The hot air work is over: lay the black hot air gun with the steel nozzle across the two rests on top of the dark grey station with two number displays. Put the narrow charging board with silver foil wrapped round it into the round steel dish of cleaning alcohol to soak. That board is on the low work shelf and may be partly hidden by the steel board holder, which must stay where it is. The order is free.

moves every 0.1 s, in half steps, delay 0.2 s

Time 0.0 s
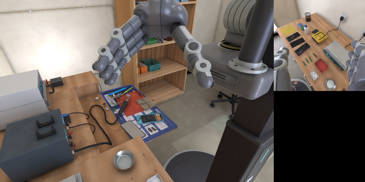C532 R506533315481558421402499522152t500408676i530590678m500590678r470590678e586424391

hold
Ri500503499r500503499
Ri500513494r500513494
Ri500520490r500520490
Ri500527483r500527483
Ri500521485r500521485
Ri500513490r500513490
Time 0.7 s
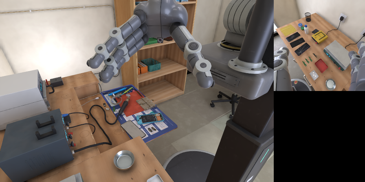C532 R506533315481558421402499522152t500407676i530611668m500590678r470611668e586424391

Ri500507494r500507494
hold
Rt500501500m500499500
R498506510t500509500m500491500
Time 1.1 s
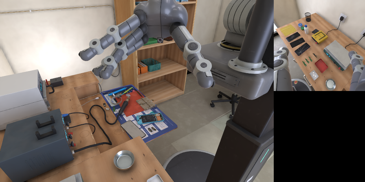C532 R506533315481558421402499522152t500407676i530624657m500590678r470624657e586424391

R495514522502502499500t500512500m500488500
R491526542504506498500t500511499m500489499
R488538559505508497500t500509499m500490499
R486548573505510496500t500507500m500489500
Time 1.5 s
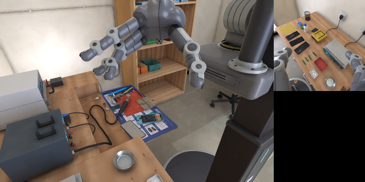C532 R505538322480560423403499525133t500420676i530625657m500576678r470625657e585424391

R483554581505512496500t500507500m500488500
R486556586507512497500t500507500m500488500
R488556586507512497500t500507500m500488500
R489556585508512494500t500508500m500488500
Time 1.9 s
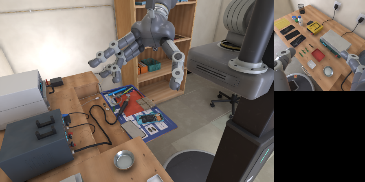C532 R501550340475563427406500533110t500428676i530625657m500562678r470625657e577425392

R489558585508512494500t500508499m500488500
R490558587509512496500t500509500m500488497
R495556587507512497500t500509500m500488491
R499556587507512497500t500510500m500487484
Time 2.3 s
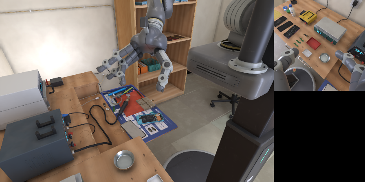C532 R499561357472568432408502540089t500436676i530625657m500548677r470625657e566427394

R501558586509512496500t500510500m500488486e445522515
R503558585509512496500t500510500m500489492
R505556584509512496500t500511494m500490497
R505556586507512497500t500512489m500494499
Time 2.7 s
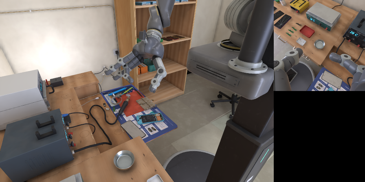C532 R499575378467572439413502549059t500448676i530625657m500530661r470625657e553432399

R508558587507512497500t500511485m500496499
R510558586508512494500t500513487
R511556583508512494500t500510492
R514556584509512496500t500507496m500499500
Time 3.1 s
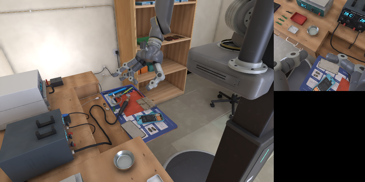C532 R501587395465576445417503556039t500463661i530625657m500525660r470625657e540440408

R516556585507514497500t500505499e455544541
R516556585507514497500t500501502
R517558583509512496500t500501500i500497502m500494498r500497503
R522556583509512496500t500503500i500500501m500500501r500500501
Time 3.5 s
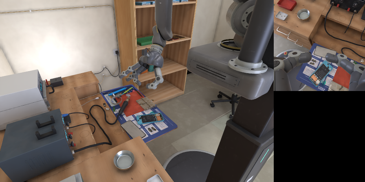C532 R504601417462580453424502565031t500470658i530625657m500524660r470625657e531450418

R524556584509512496500t500504499i500499501m500496499r500498502
R526556583507512497500t500502500i500502499m500503501r500501499
R528556582507512497500t500501500
R528556582509512496500
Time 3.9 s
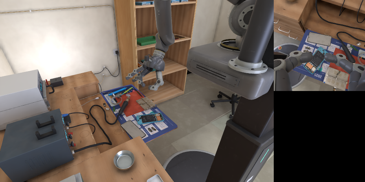C532 R509612433461583460429501570026t500473658i530624657m500522659r470623659e525462431

R530554581509512496500e488554545
R532554580506512495500e491556546
R534554581506512495500e496556548
R536556580509512496500
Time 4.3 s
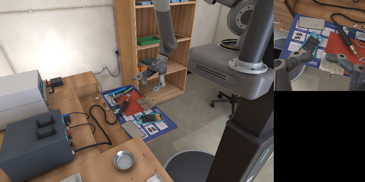C532 R517626454461586468436500577028t500473658i530625657m500525660r470623658e523474442

R538554579509512496500
R539552577507512497500
R541552576507512497500
R537548569507510497500
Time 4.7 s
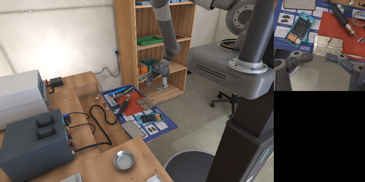C532 R524637469461588474442498582029t500473658i530625657m500525660r470623658e525487454

R532540558507508497500e508544527
R525530543505508497500
R516520530505506497500
R509510518
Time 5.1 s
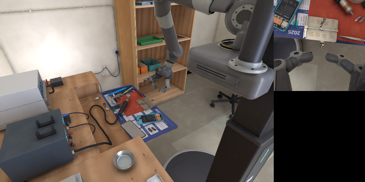C532 R531647483461590480448496585029t500473658i530625657m500525660r470623658e528497461

R505504506
hold
R500500500
Rt500501500m500499500
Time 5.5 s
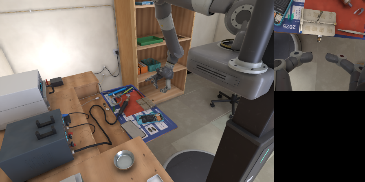C532 R532648485461591482449495586029t500473658i530625657m500525660r470623658e528498462

R494508496t500502499i500499501m500498499r500501499
R485522492t500503499i500496504m500495498r500497502
R472538487t500501500i500500499m500499500r500502498
R463552482i500501499m500501501r500505496
R462556480r500505496
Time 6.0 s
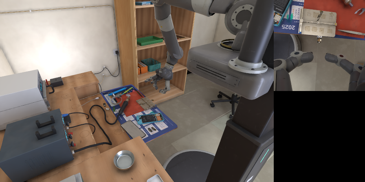C532 R530651484461591482449495586024t500475657i530622659m500522659r470620661e526502462

R468550484r500503497e482546491
R477540489e484538490
R486528493
R494516496
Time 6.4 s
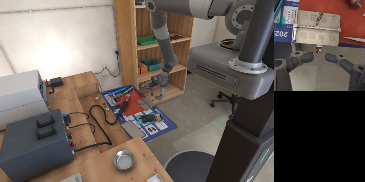C532 R522664480462591482448495586025t500475658i530625657m500523660r470624657e522512460

hold
hold
Rt500501500m500499500
R500500500t500505500m500495500
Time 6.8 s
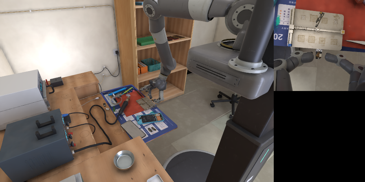C532 R521666479461591482449495586025t500475658i530625657m500523660r470624657e522514460

hold
Rt500504500m500495500
Rt500503500m500495500
Rt500503500m500495500
Rt500503500m500495500
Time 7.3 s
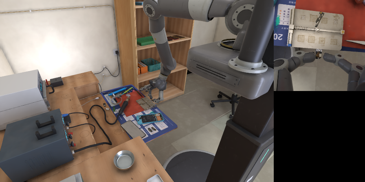C532 R521666479461591482449495586016t500479658i530625657m500518660r470624657e522514459

Rt500504500m500495500
Rt500504500m500495500
Rt500504500m500500499
Rt500501498i500499501m500497498r500499501
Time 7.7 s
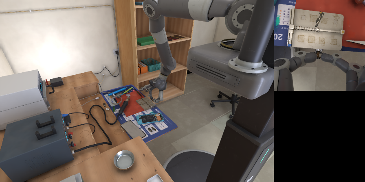C532 R521666480461591482449495586007t500482659i530625657m500513661r470624657e522514460

Rt500502498i500495505m500495497r500493506
Ri500493506
Rt500503498i500491507m500494498r500492506
Ri500493505r500492506
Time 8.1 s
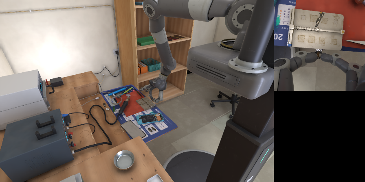C532 R521666480461591482449495586007t500482658i530622660m500512660r470621660e522514459

Ri500497503r500492506
Rm500495498r500492505
Ri500502499r500492505
Ri500498501r500493504
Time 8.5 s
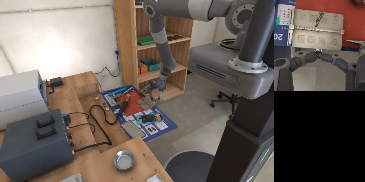C532 R521666480461591482449495586007t500482658i530610669m500512660r470611667e522513459

Ri500497502r500493504
R500498500502502499500
R501496502504502494500i500497502
R512496507504500494500
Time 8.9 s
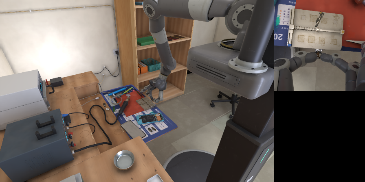C532 R521666480461591483449495586007t500482658i530609669m500512660r470602673e522513459

R527498516
R540500523
R542500524
R536488520
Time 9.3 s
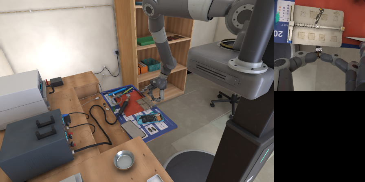C532 R526666483464592485449494586007t500482658i530607671m500512660r470601674e523513460

R527470516
R519456513
R512448507
R506452504e497460488
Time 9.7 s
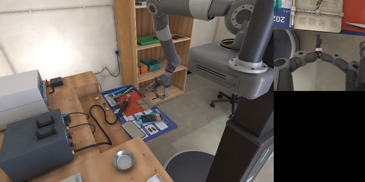C532 R533660487464592485449494586007t500482658i530607671m500512660r470601674e527508464

R504466503
R503480501
hold
hold
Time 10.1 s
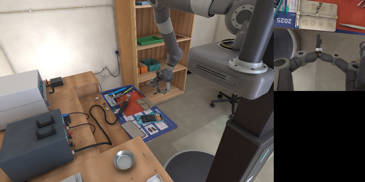C532 R534652487464592485449494586007t500482658i530607671m500512660r470601674e526502462

R499498498
R497484499m500496498
R496466497t500503498i500501499r500502499
R487446482503502501500i500502498m500497498r500504498
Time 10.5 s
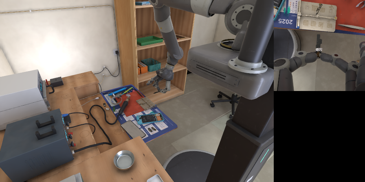C532 R533649487464592485449494586007t500482658i530606671m500512660r470601674e526500461

R473434466504502503500t500502498r500505497
R455438448506504504500i500501499r500506497
R443452432507506506500i500501499m500497499r500505497e473442433
R437462424507504506500t500502499i500502499r500504497e467452425
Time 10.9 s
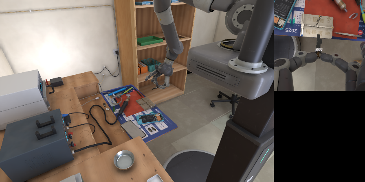C532 R528637480462592489451490587007t500482658i530608669m500512660r470606671e524486453

R434468421508504507500i500503498r500503498
R434470423508506507500r500503498
R436470422510506506500i500502499
R437470419510504506500r500501499
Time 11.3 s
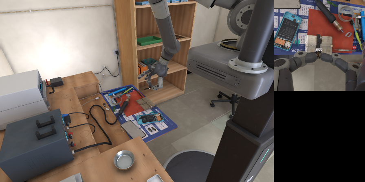C532 R513629463457590496455483588007t500482658i530610668m500512661r470611668e517476436

R440472416507504506500i500501499r500501499
R445474413506504504500
R450476409505504502500
R456480403504504500500
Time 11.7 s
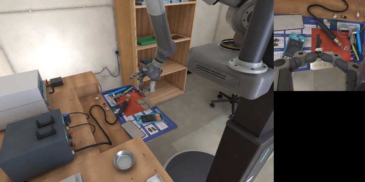C532 R500623445454589503459476588007t500482658i530612667m500512661r470612667e513469414

R464484402
R470486399501502497500
R474488399500502496500e522474412
R479490395500500496500e527476421
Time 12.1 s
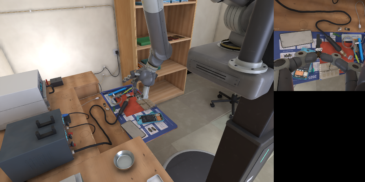C532 R491619420455589506461475589007t500482658i530612666m500512661r470612667e515463391

R485492394497500495500e529480422
R488494395497500493500e532486409
R490496396497500493500e537494401
R494498394496500491500e540496403
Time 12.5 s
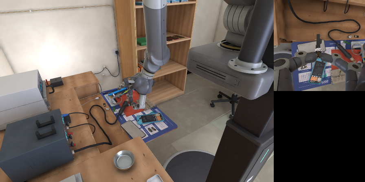C532 R488618400459591505461478589007t500482658i530612666m500512661r470612667e521459372

R499500394495500489500e542496420
R501500395495498489500e540494439
R504502396493498490500e532494460
R507502397493498490500e522494476
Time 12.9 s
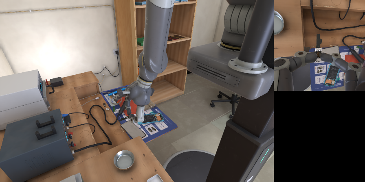C532 R488618373467594501459485590007t500482658i530612666m500512661r470612667e530458354

R508504401493498490500e514494487
R507504412493498490500e506496495
R507504426494498492500
R506502446495498494500
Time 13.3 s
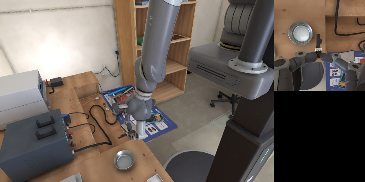C532 R490619352474596496457492590007t500482658i530612666m500512661r470612667e534457350

R504502467
R501500484496500497500
hold
hold
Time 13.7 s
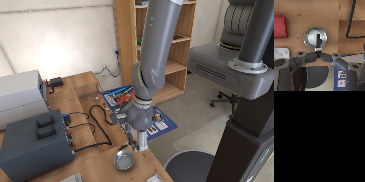C532 R491619346476597494457495590007t500482658i530612666m500512661r470612667e534457351

hold
R499510498502500495500
R494522496503500488500
R488530494503500483500
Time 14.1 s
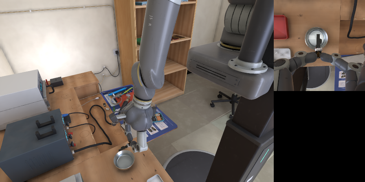C532 R490620345479598495457496590007t500482658i530612666m500512661r470612667e532457352

R486536493502500481500
R487536491501500479500
R488538493500500482500e435550577
R489534496500500487500e451546559
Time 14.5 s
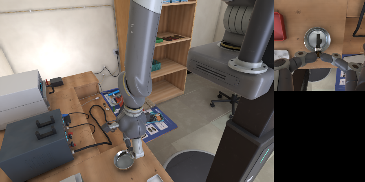C532 R488627344492600497457499590007t500482658i530612666m500512661r470612667e518465366

R495528498e472534529
R498516496t500501500m500498499
R501506497t500499500m500499500
Rt500498500m500502500
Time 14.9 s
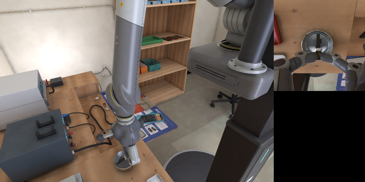C532 R487634343498600497457502590007t500482658i530612666m500512661r470612667e511473373

Rt500497500m500503500
R501500502i500503498m500506500r500504498
Rt500499500i500508494r500508494
Ri500509493r500508493
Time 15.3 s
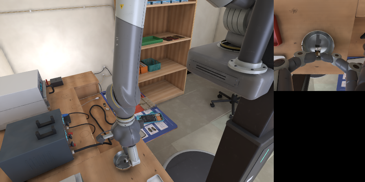C532 R486634343498600497457502590012t500480658i530613666m500515661r470614666e511473373

Ri500508494
Ri500505496r500503497
Ri500503497r500504497
hold
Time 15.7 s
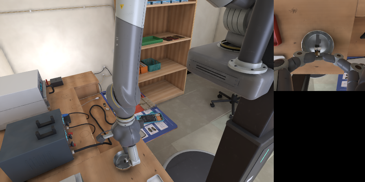C532 R486634343498600497457502590015t500480658i530623658m500518661r470616664e511473373

Rr500506495
Rm500500499r500505496
R500490500i500501500r500505496
R500474500r500504496
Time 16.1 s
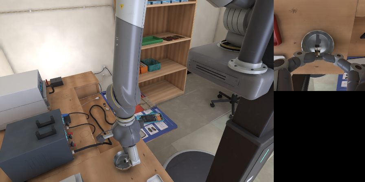C532 R487634343498600497457502590015t500480658i530624657m500518660r470621661e511473373

R501454511500498500500t500492500m500508500
R499438529499494503500t500486501m500514500r500503497
R494448558497488504500r500503497
R492476586496482506500
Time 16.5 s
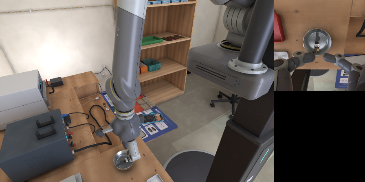C532 R486624346496600497455501589028t500474658i530625657m500524660r470621660e515465379

R490500604494480507500e504486569
R489508607494478507500t500498500e501496572
R489510607495478509500t500499499r500503497e501502581
R492512608495480509500e503506590
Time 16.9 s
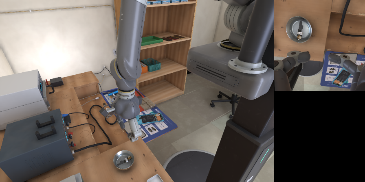C532 R484622367492599492441501581043t500466658i530625657m500532660r470621661e516461395

R491514606495480509500e505512595
R492518604495480509500r500503497e510520604
R493518596494482507500e516524608
R493516588494484507500r500503497e522528607
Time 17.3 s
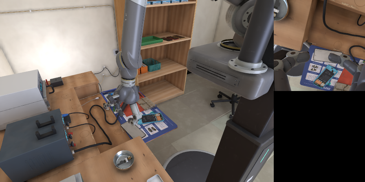C532 R482625390487598487429500570043t500466658i530625657m500532660r470619662e518464417

R492516581497484508500r500503497e532534613
R492518577497484508500r500503497e542544622
R493520579496486506500e554552623
R491520579496486506500e561554615
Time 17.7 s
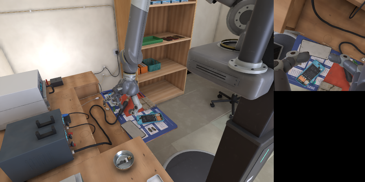C532 R480629408484597482420498560043t500466658i530625657m500532660r470616664e525472442

R491522584496484506500e567562608
R493524588496484506500r500506495
R491528593495482509500
R490530600495480509500
